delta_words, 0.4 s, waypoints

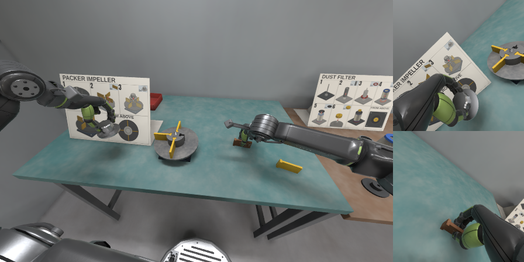R 214 453 406, -1 100 3, 26 -2 97, 2, tips 16 39 124, 26 55 125, 5 55 125, -10 42 56, -22 41 51. L -332 305 365, 0 100 0, -24 -1 -97, 39, tips 16 -19 124, 25 -72 125, 6 -74 126, -10 -43 56, -22 -42 51. Base. Head 12 43. Camera 479, 0 68 73, 100 0 0

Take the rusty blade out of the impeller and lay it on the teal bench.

R right 1 near 1 tipaway 0 open 14t500489501i500511500m502512500r500498501l501499501 L up 2 close 15t503457483i497522493m499522492r500501500l500500500 B500500500
